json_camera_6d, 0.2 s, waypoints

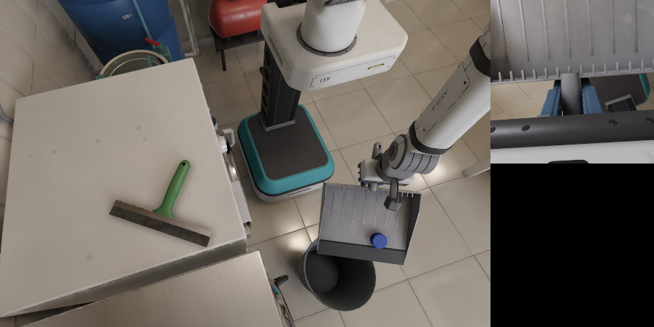R 349 53 687, 11 32 94, -99 -9 14, 22. Camera 1436, -2 -41 -91
{"arm": {"position": [0.349, 0.053, 0.687], "rotation": [-0.128, 0.944, -0.304, -0.986, -0.088, 0.141], "gripper": 0.022}}

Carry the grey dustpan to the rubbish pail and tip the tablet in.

{"arm": {"position": [0.445, 0.098, 0.757], "rotation": [-0.426, 0.878, -0.219, -0.896, -0.374, 0.240], "gripper": 0.000}}
